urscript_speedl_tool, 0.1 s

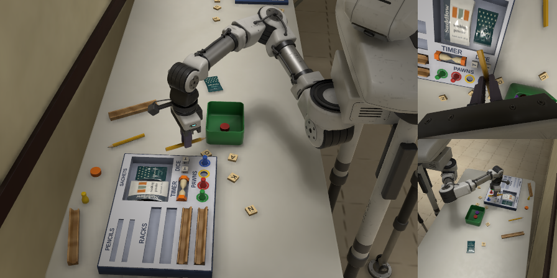R -58 940 984, 1 100 0, -40 0 92, 10. Base. Camera 1056, 0 69 73, 100 -1 0

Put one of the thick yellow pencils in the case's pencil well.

speedl(in_tool([0.171, -0.092, 0.004, 0.01, 0.03, -0.72]), a=5)
rq_move(255)
set_base([0.000, 0.000, 0.00])
